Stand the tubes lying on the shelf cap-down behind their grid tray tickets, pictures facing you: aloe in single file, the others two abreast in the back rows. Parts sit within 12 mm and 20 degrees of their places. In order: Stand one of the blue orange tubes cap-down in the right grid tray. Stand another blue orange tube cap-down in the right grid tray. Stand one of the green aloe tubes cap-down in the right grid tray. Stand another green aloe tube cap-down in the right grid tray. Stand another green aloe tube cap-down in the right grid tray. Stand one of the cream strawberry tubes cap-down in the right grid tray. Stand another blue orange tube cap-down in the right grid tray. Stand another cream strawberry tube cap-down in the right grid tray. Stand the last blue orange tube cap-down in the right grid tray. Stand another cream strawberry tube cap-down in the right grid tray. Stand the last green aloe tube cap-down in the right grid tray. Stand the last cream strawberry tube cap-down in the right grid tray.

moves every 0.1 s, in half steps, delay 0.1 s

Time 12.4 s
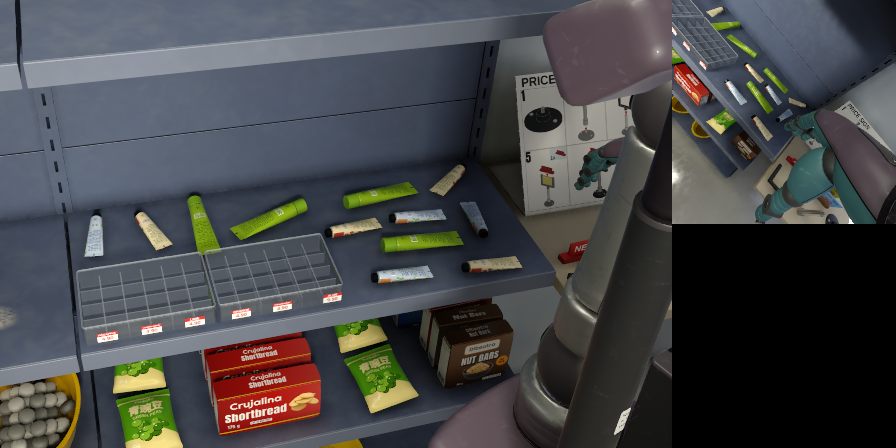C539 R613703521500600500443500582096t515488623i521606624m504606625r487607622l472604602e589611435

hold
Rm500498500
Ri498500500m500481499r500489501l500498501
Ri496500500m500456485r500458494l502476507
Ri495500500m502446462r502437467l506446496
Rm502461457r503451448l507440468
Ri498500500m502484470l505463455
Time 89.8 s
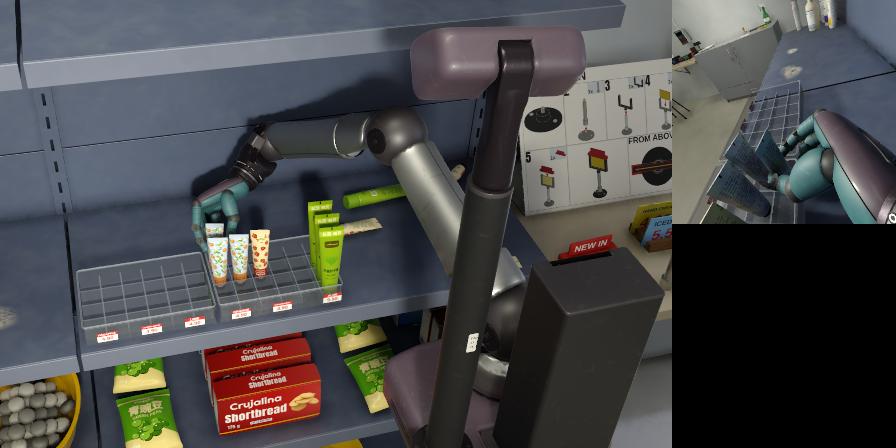C539 R454765561508558419400502491012t515526624i516562625m506545562r490542556l478542551e532697552

hold
Rt501509498i501492498r500501500
R502500499t500503499i500497499r500501500
R503498501t500499500i500501500r500499500
R502496503t500497500i500503500r500499500
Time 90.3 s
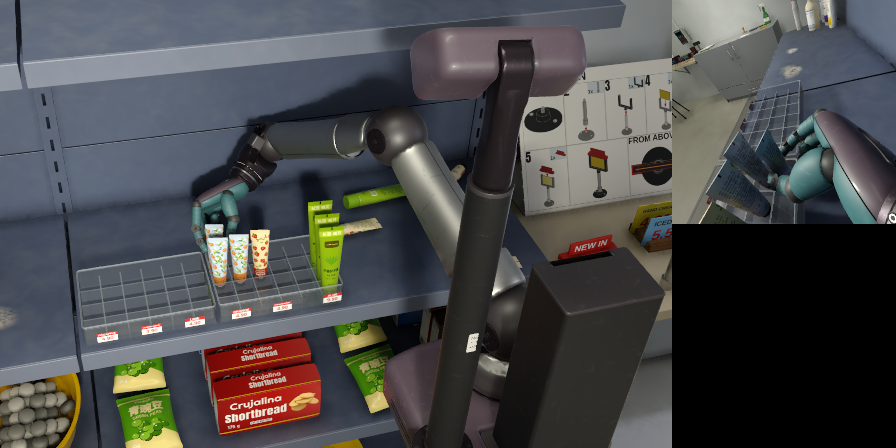C539 R453766561508558419400502491014t515525624i515563625m506545562r490543556l478542551e532697552

R503492508t500495500i500505500
R501486513t500486500i500517500m500499505r500498503l501498502
R502478525t500490500i500514500m500499506r500499506l500499503
R501472535502504499500t500496500m500500507l501498505
R507470541505520490500m500500506r500500503l500499503
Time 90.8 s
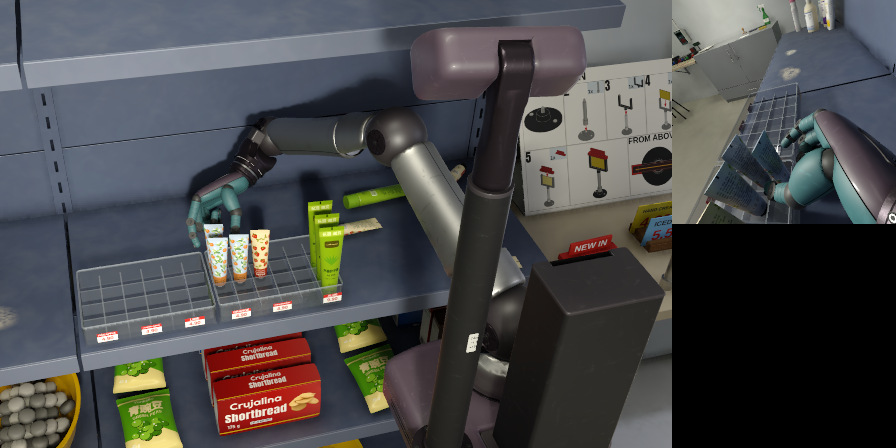C539 R453763565508558419400502492033t515513624i515579626m506544569r490541561l478540554e532698553

R516470537512540478500m500500505r500500502
R535472532518560465500r500500502l500500502
R551476532523574454500m500500502r500500502e534376412
R567482531524582449500r500500502
R574484531524584444500r500500502l501500502
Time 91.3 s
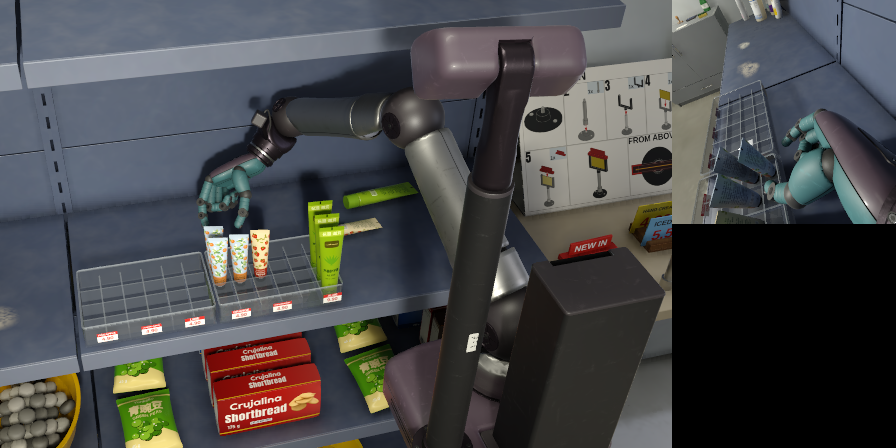C539 R459758572492567426408524532032t515514624i515579625m506544574r490541564l478540558e538679541

R580488530520584445500
R580490530518582446500
R580494530513582449500
R578496529509580451500
R575500528506582454500
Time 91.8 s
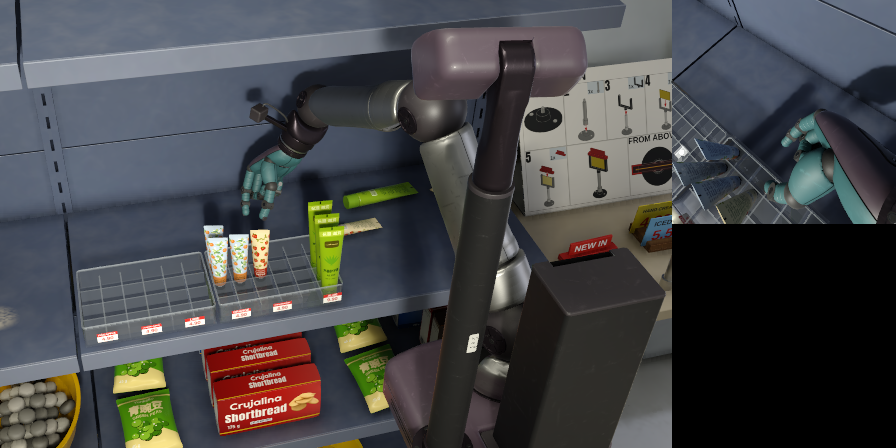C539 R473757578481579441450544575032t515514624i515579625m506544574r490541566l479540559e541667523

R571504526504582455500e463494434
R567506524503584456500
R565508520499584458500
R561510521498586459500
R558512520496588460500
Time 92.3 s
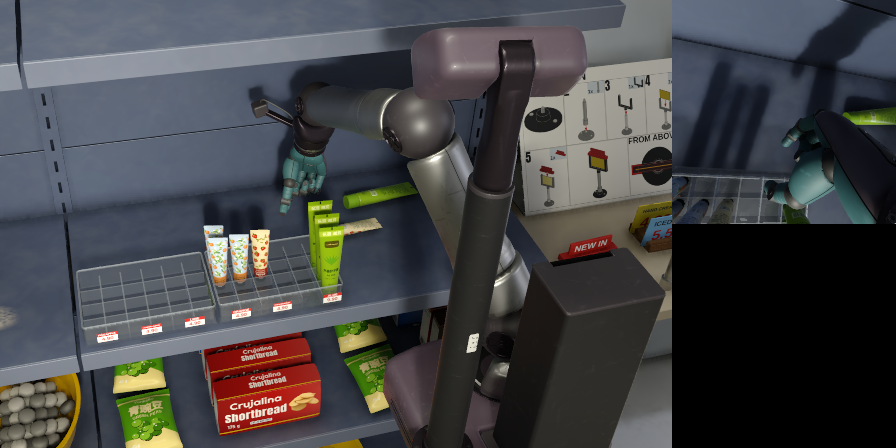C539 R488759585475587457521549585032t515514624i515579625m506544574r490541566l479540559e533665509

R555514520491590460500
R553516516490592461500
R551514517486594464500
R550514516483594466500
R550514516480596468500
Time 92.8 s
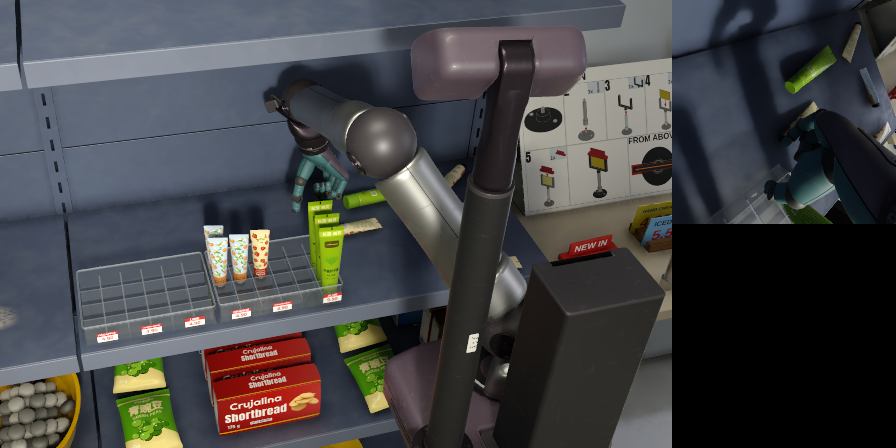C539 R498762589474590466574541553032t515514624i515579625m506544574r490541566l479540559e523673510

R550514516476596470500e461574572
R551514517471596473500e475574587
R551514517467598478500e491572598
R553512516463598483500
R555512515461598487500
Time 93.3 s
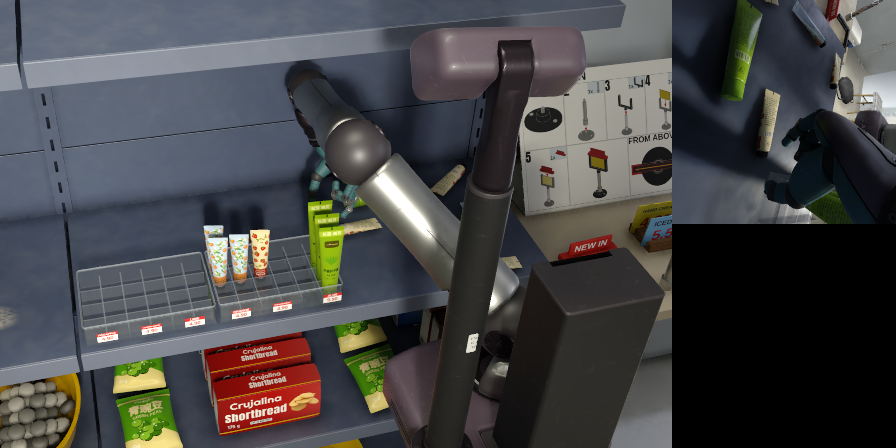C539 R507765593469590469595528485032t515514624i515579625m506544574r490541566l479540559e515687524

R554512513460596492500e560534609
R554514513458592498500e596508610
R551514513459588502500e627490607
R547514510459582507500e630488593
R533514507467566507500e605496568
